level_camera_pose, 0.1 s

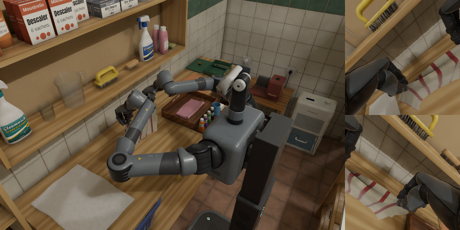R -134 874 1203, 0 100 0, -80 0 61, 0, tips 17 37 124, 24 50 125, 6 47 124, -14 43 56. L -244 875 1048, -1 100 -1, 81 0 -59, 0, tips 16 -38 124, 24 -49 125, 6 -50 125, -13 -47 121. Base. Camera 1969, 0 62 78, 100 0 0
R467719551500600500420500561000t500500500i500500500m500500500r500500500 L439719512499600499581500441000t500500500i500500500m500500500r500500500 B500500500

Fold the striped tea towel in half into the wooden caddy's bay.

R469717555500600500420500561000t503524490i499487495m500491495r500499501 L441717516499600499581500441001t504476491i499513495m500508496
